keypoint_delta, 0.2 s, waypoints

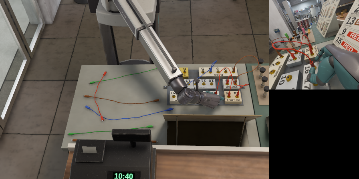R 301 1440 1146, 34 63 70, 87 7 -48, 9, tips 18 27 104, 17 68 105, 7 34 83, -8 30 74, -18 31 67. Base. Camera 1484, -7 76 64, 100 9 0

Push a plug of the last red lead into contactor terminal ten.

R489463490503506494510504488t500499500i500502500m499501502r500501503l500500501 B500500500
